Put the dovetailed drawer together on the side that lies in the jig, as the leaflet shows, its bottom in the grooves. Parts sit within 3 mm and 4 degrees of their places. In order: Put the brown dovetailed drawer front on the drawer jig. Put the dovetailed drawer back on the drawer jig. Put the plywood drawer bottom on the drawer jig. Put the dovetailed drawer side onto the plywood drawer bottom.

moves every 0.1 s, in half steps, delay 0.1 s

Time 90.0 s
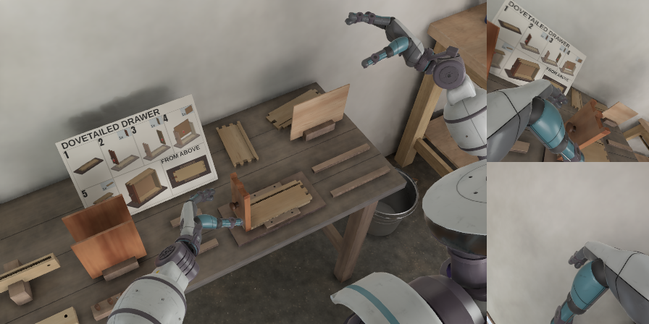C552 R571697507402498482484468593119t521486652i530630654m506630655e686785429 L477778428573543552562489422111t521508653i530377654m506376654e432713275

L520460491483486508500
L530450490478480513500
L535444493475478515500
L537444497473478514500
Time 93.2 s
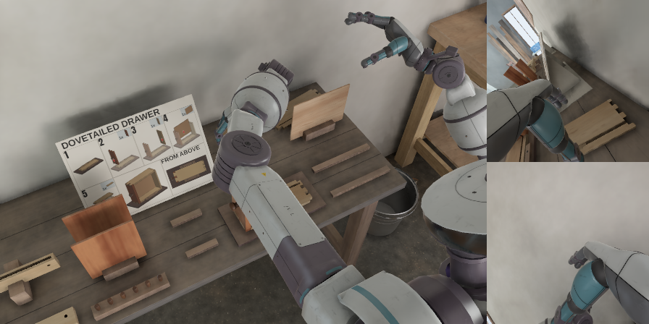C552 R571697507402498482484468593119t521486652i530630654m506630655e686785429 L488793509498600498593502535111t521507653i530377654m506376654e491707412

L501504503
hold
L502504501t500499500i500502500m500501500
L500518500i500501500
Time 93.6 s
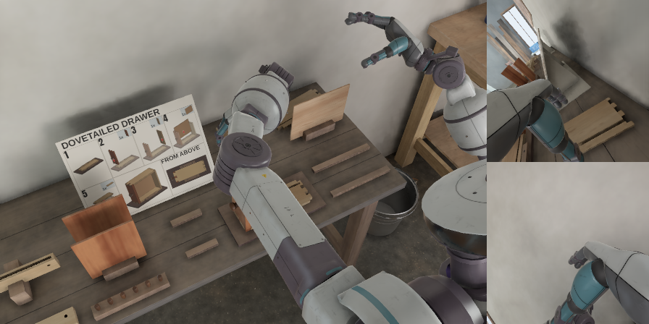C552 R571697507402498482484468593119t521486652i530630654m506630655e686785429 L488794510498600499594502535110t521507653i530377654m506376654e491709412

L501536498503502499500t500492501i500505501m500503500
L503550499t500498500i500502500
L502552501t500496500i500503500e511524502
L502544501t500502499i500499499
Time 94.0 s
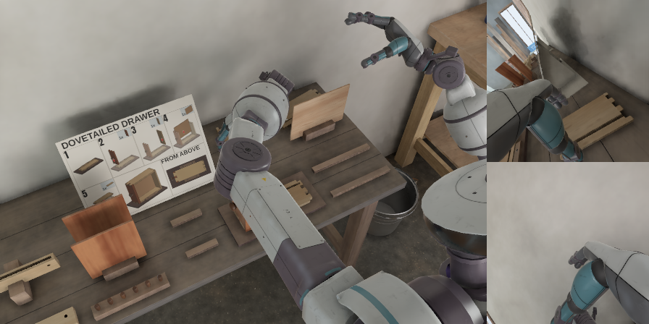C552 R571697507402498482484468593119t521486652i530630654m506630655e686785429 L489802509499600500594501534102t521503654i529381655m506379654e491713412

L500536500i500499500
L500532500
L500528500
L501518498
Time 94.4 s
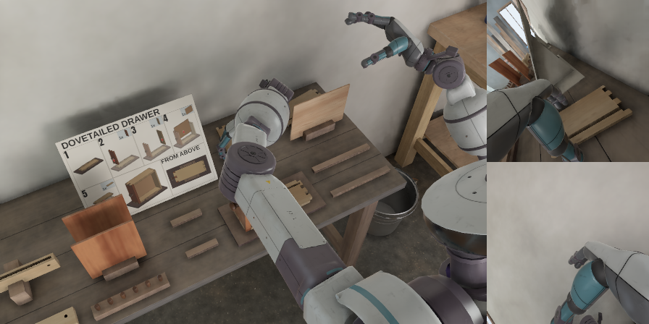C552 R571697507402498482484468593119t521486652i530630654m506630655e686785429 L489810510499600500594501534104t521504653i529380655m506379654e494718413

hold
L500504500
hold
Lt500497500i500501500m500502500
L502504501t500494500i500504500m500505500
L503502502t500491500i500507500m500509500
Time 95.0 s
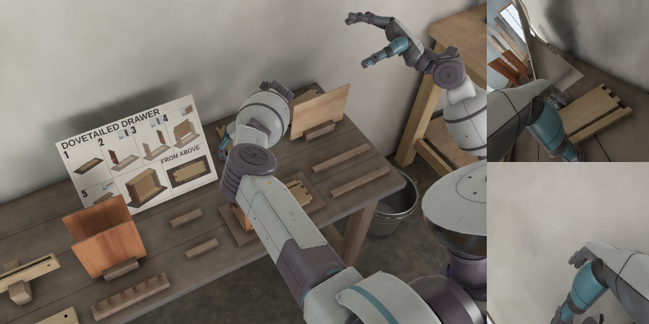C552 R571697507402498482484468593119t521486652i530630654m506630655e686785429 L489811510498600500594502534104t521504653i529380655m506379654e495719413

Lt500488501i500509500m500511501
L500502500502500501500t500487500i500505500m500512500
Lt500497500i500499500m500501500
Lt500489501i500505501m500501500
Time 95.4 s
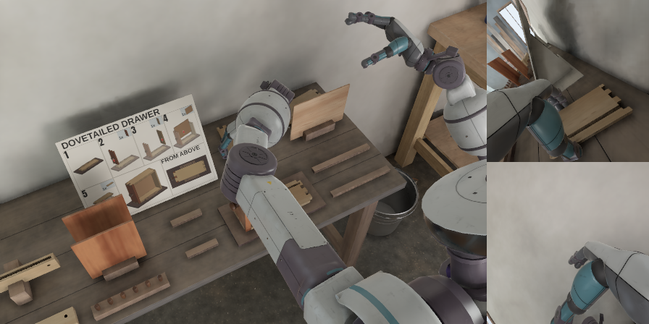C552 R571697507402498482484468593119t521486652i530630654m506630655e686785429 L489811510498600500594502534088t521496653i529388655m506388654e495719413

Lt501477500i500514501m500505500
Lt502467498i500520500m500510499
hold
Lt502468497i500520499m500511499
hold
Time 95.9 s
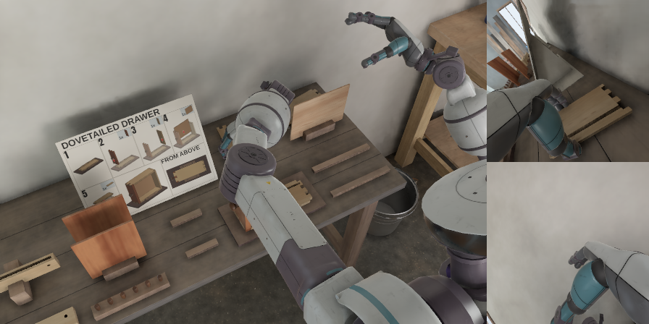C552 R571697507402498482484468593119t521486652i530630654m506630655e686785429 L489811510498600501594501534084t521494653i530389655m506389654e494719413

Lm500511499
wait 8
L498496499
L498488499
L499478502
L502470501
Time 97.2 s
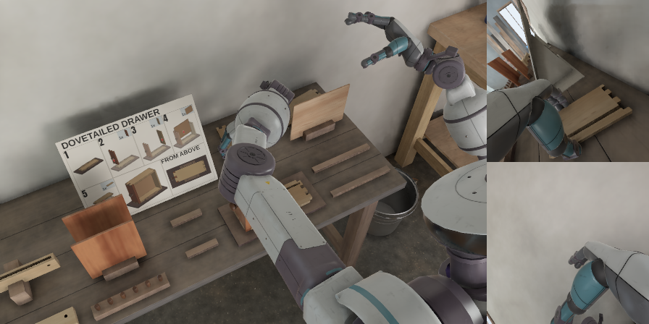C552 R571697507402498482484468593119t521486652i530630654m506630655e686785429 L489810510498600501594502534084t521494653i530389655m506389654e494718413

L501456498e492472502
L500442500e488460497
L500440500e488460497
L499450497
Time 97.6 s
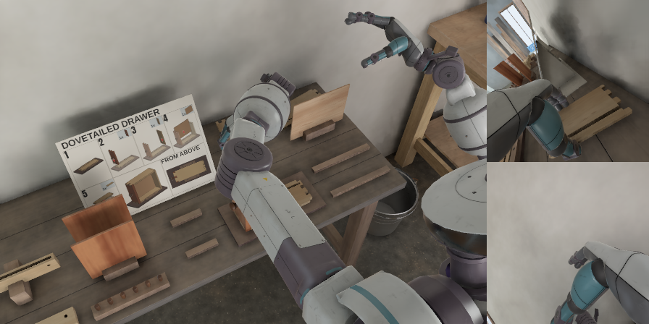C552 R571697507402498482484468593119t521486652i530630654m506630655e686785429 L489801510498600501594502534084t521494653i530389655m506389654e492712412

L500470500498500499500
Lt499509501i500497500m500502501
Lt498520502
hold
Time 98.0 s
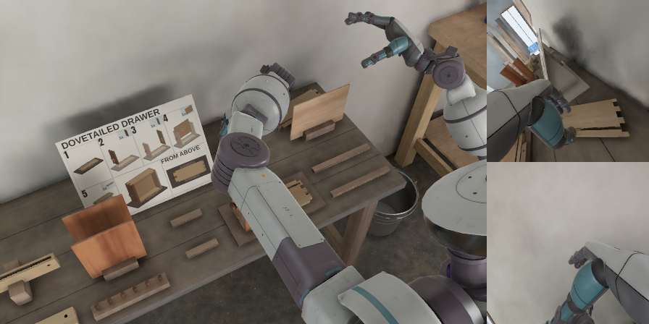C552 R571697507402498482484468593119t521486652i530630654m506630655e686785429 L489794510498600500594502534046t523469652i530406655m506399654e490708412

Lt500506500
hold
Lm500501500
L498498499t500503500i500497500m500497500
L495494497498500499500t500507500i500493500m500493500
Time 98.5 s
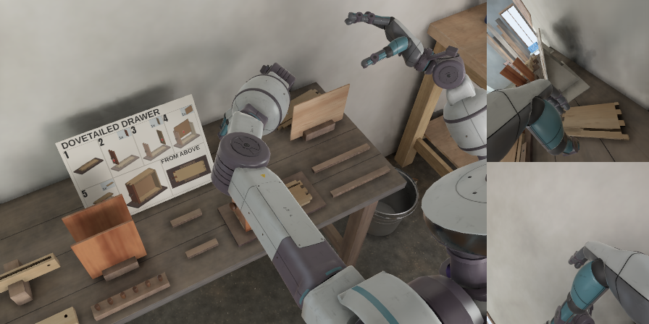C552 R571697507402498482484468593119t521486652i530630654m506630655e686785429 L489794510498600500594502534068t521486653i530398655m506397655e490708412

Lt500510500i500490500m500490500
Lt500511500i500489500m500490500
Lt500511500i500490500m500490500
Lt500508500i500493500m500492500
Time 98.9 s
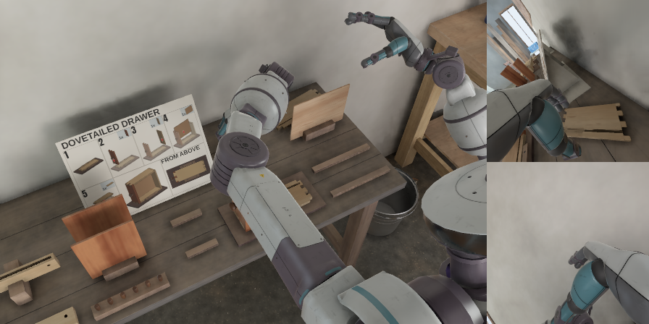C552 R571697507402498482484468593119t521486652i530630654m506630655e686785429 L488793509499600499594502534088t521496654i530387655m506388655e490708412

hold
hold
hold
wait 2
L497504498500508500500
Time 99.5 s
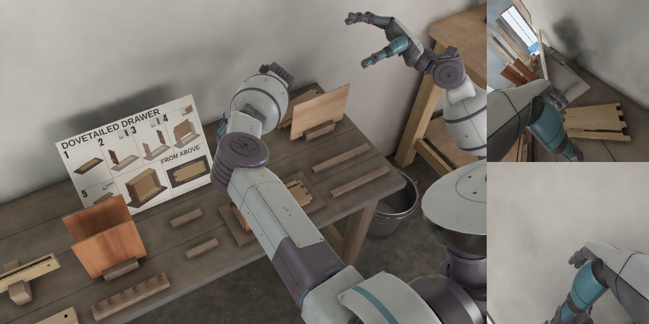C552 R571697507402498482484468593119t521486652i530630654m506630655e686785429 L489793509499600499594502534104t521504654i530380655m506380655e490708412

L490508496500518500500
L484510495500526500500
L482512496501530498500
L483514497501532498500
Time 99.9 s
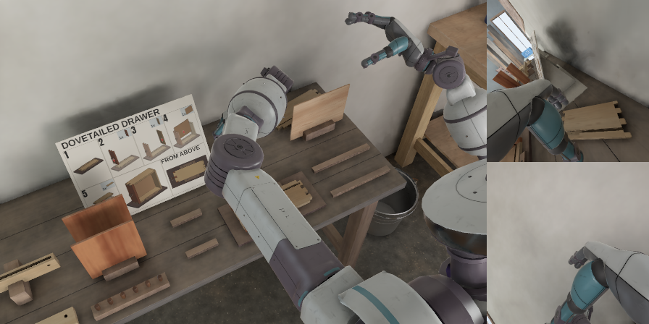C552 R571697507402498482484468593119t521486652i530630654m506630655e686785429 L487795509498600499597502523104t521504654i530380655m506380655e486707409

L482514496500532500500e463488475
L482514496500530500500e467486477
L483516497503530499500
L486524496503524499500
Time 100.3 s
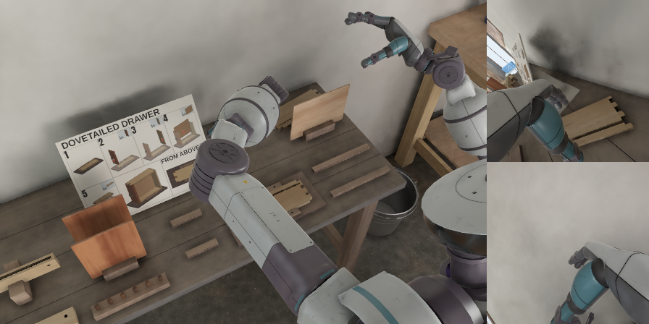C552 R571697507402498482484468593119t521486652i530630654m506630655e686785429 L483797508498600499600502502104t521504654i530380655m506380655e478705404

L489532498501514498500
L496538500500506500500
L499540502
L502540501
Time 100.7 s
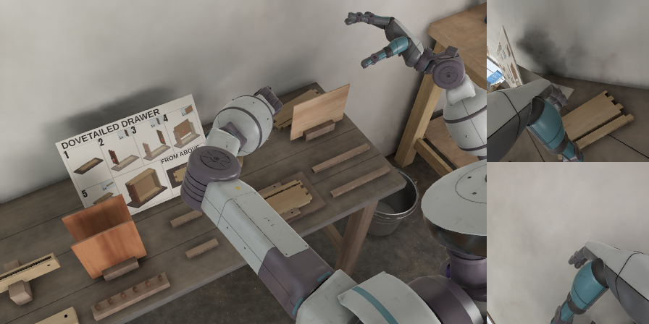C552 R571697507402498482484468593119t521486652i530630654m506630655e686785429 L480804508499600500599501487104t521504654i530380655m506380655e474708402

L500534500e507516504
L500520500
hold
Li500499500
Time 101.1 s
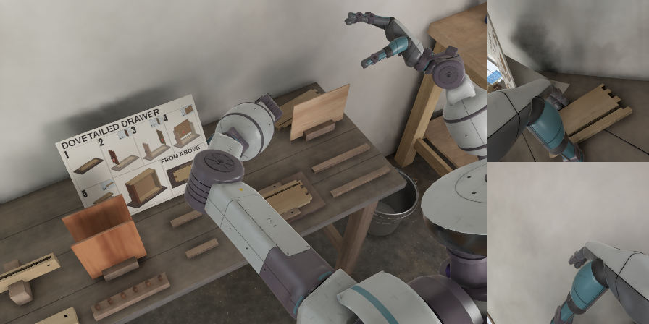C552 R571697507402498482484468593119t521486652i530630654m506630655e686785429 L481811508499600500599501487104t521504654i530380655m506380655e476711403

L498502499t500496501i500501500m500502500
Lt501500500i500500499m500500499
Lt500499500i500501500m500501500
Lt500491501i500505501m500503500
L502500501t501478501i500513502m500508500
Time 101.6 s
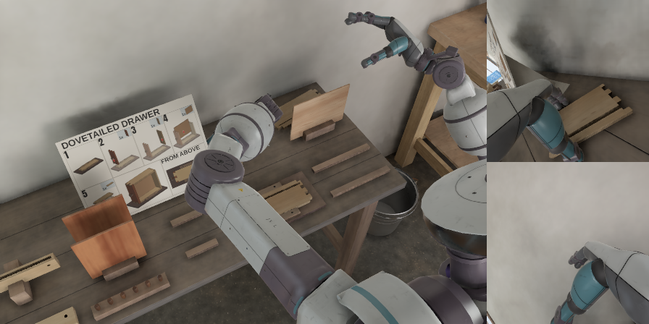C552 R571697507402498482484468593119t521486652i530630654m506630655e686785429 L481811508499600500599501487102t521503654i530381655m506380654e476712403

L500498500t501468500i500519501m500511500
Lt501473499i500516500m500509500
L498502499t501474498i499519500m500509500
L500502500m500509500
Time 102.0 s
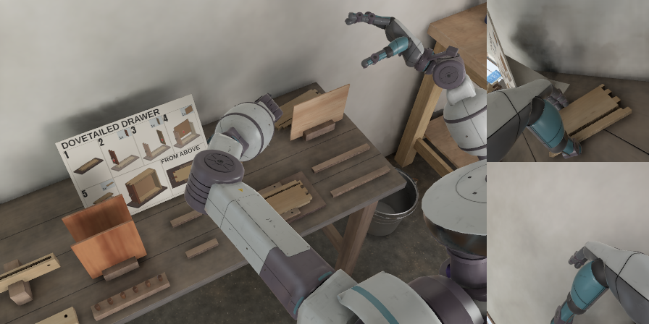C552 R571697507402498482484468593119t521486652i530630654m506630655e686785429 L481811508499600500599501487085t521492655i530388656m506387654e476711402

Lt501473498i499519500m500509500
Li500519499m500509499
hold
hold
hold
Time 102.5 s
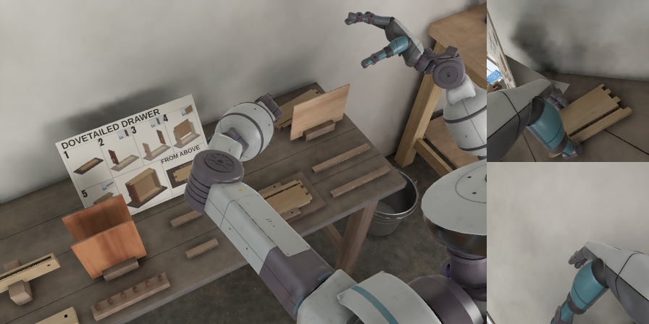C552 R571697507402498482484468593119t521486652i530630654m506630655e686785429 L481811508499600500599501487084t521493654i530389655m506388654e476711402

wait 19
L500496500
L500488500
L500480500
L500474500
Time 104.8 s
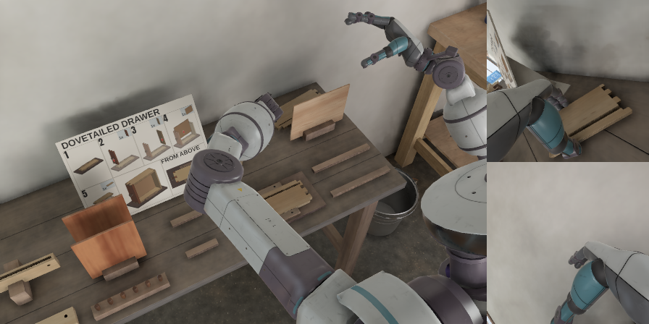C552 R571697507402498482484468593119t521486652i530630654m506630655e686785429 L481809508499600500599501487084t521493654i530389655m506388654e475711402

L500462500
L500446500e491466495
L502440501e493462496
L500444500e493464493
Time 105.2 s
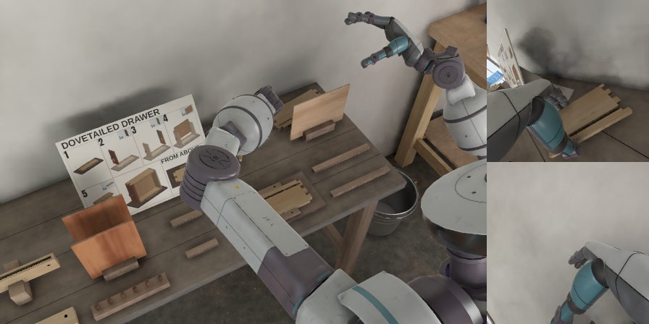C552 R571697507402498482484468593119t521486652i530630654m506630655e686785429 L481800508498600501599502487084t521493654i530389655m506388654e474706401

L500460500
hold
hold
hold
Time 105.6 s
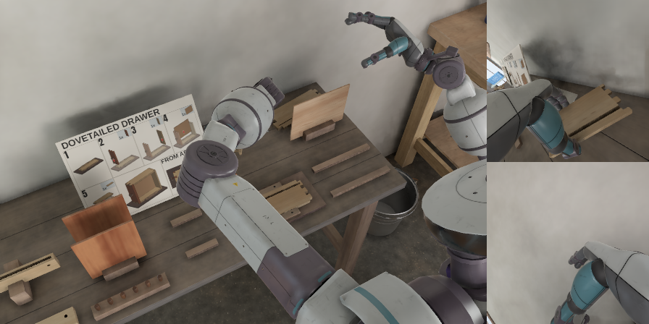C552 R571697507402498482484468593119t521486652i530630654m506630655e686785429 L481793508498600500599502487084t521493654i530389655m506388654e473701401

L500498500
R506504494t500503501i500497501m500497500 L508488498
R515510483498500499500t500505501i500495501m500495500 L521472496500498500500
R527524472500498496500m500495500 L538454495496492495500
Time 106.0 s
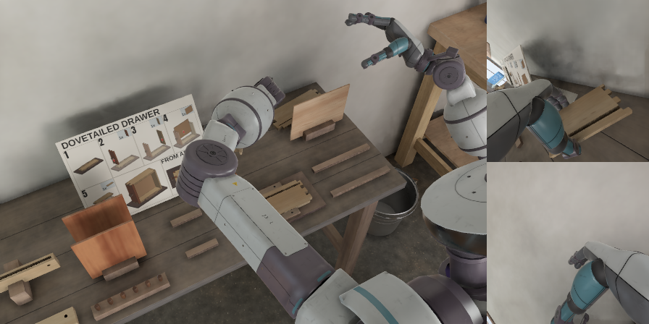C552 R571698506402498482484468593119t521488652i530628654m506629654e687785428 L482792507498600500599502487084t521493654i530389655m506388654e473701401

R537544462505492491500i500498500m500499500 L557440490492484486500
R543558456509488489500t500505501i500498500m500498500 L568432488489480479500e519474514
R546566455513486489500t500501500i500499500 L573430488487478478500e526472518
R544570454518486490500m500498500 L576430488487478478500e526474516
